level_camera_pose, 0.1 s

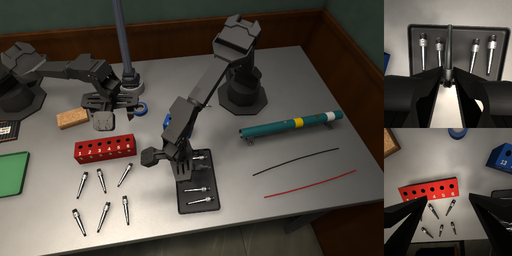R -227 594 439, -5 100 4, 100 5 8, 66. L -6 694 323, 19 98 7, 10 5 -99, 16. Camera 766, 1 82 57, 100 -1 0
R443648360495600504600505508066 L499673331519598507510505401016

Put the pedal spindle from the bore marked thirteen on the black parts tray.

L499679329526596507511504401012
